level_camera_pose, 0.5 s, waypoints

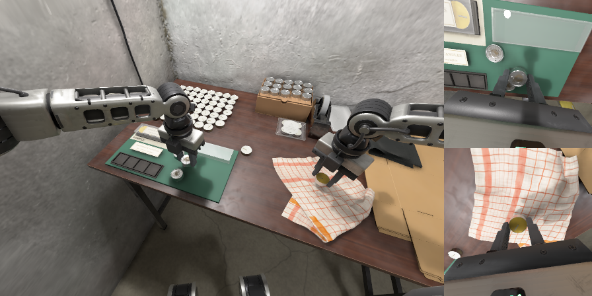R 284 434 273, 0 100 0, 60 0 -80, 36. L -106 434 334, 0 100 1, 90 1 -44, 36. Base. Head -6 49. Camera 1237, 0 75 66, 100 0 0
R571609318500600500560500420036 L473608334500600501590501456036 B500500500 E500500

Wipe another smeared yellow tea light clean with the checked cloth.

R541606318500600500560500420033 L448603324501600500590500456032 E500499
